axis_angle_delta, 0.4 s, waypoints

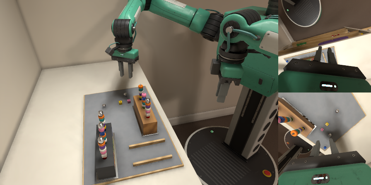R 559 -309 159, 1 0 -100, 55 -83 0, 33. L 453 103 241, 1 -1 -100, 71 71 0, 20. Camera 906 372 587, -42 -70 -57, -84 54 -3

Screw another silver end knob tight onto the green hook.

right position: -0.5 -3.9 -8.9; rotation: -0.01 0.00 1.00 20.8
left position: 0.0 -0.1 0.0; rotation: 0.76 -0.65 -0.01 0.1
